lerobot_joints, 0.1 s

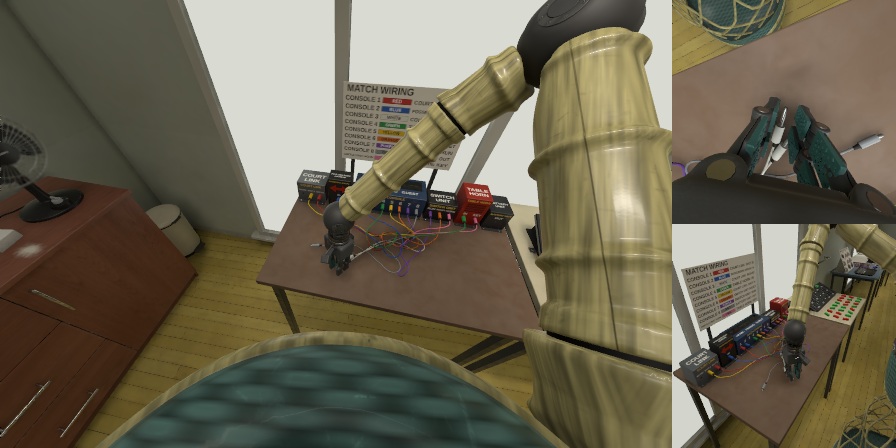R joints 121 9 40 123 -80 -39 -41, 538 19 39, -1 -1 -100, 71 70 -1, 23. Torso joints 630. Base. Camera 129 5 697, 67 4 -74, 6 -100 0
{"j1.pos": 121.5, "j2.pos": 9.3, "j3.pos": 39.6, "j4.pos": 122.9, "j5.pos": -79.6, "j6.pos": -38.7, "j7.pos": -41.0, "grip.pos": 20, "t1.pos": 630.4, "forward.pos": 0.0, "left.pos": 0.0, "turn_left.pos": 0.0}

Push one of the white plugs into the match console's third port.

{"j1.pos": 121.5, "j2.pos": 9.3, "j3.pos": 39.6, "j4.pos": 122.9, "j5.pos": -79.6, "j6.pos": -38.6, "j7.pos": -41.0, "grip.pos": 15, "t1.pos": 630.3, "forward.pos": 0.0, "left.pos": 0.0, "turn_left.pos": 0.0}
